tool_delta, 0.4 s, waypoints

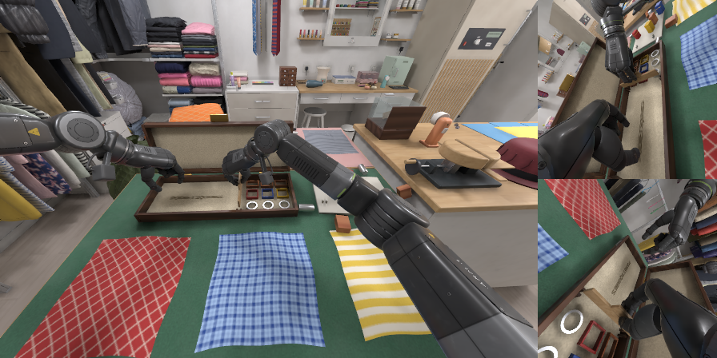R -95 384 450, -2 93 37, -100 0 -5, 1, tips 15 37 124, 24 52 126, 7 52 125, -10 43 56, -22 42 51. L -282 342 385, -10 98 14, -79 1 -61, 26, tips 15 -19 124, 15 -75 125, 6 -43 74, -10 -40 66, -21 -39 59. Base. Head -3 30. Camera 1270, 1 64 77, 100 -1 0

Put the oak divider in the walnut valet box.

R503501508498498501499t502521492i497488495m499490495r500499501l501499501 L500500500500500500499t500500500i500500500m500500500r500499500l500500500 B500500500
